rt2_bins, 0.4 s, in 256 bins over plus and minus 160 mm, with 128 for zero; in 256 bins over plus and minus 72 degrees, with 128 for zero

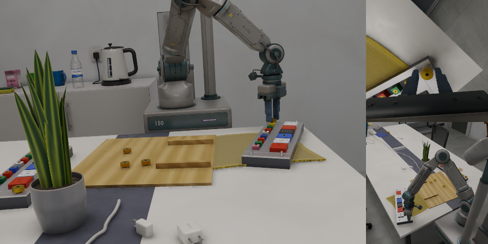R 309 352 52, 0 0 -100, -71 71 0, 34. Base. Camera 1643 87 355, -97 -4 -22, -3 100 -7

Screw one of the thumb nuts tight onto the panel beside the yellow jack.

0 128 128 128 128 128 179 248 128 128 128
